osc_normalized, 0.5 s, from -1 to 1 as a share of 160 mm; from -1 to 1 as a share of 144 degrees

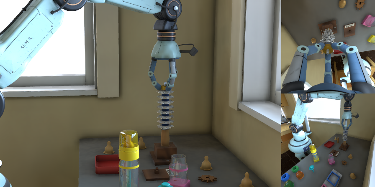R 533 164 1034, 0 1 -100, -78 -62 0, 23, tips 0 -20 146, 16 10 146, -18 10 147. Camera 77 -1182 1261, 26 95 -18, 96 -27 0

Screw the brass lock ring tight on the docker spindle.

[0.000, 0.000, 0.000, 0.001, 0.000, 0.004, 0.87, 0.000, -0.039, 0.016, 0.070, 0.023, 0.036, -0.063, 0.047, 0.041]
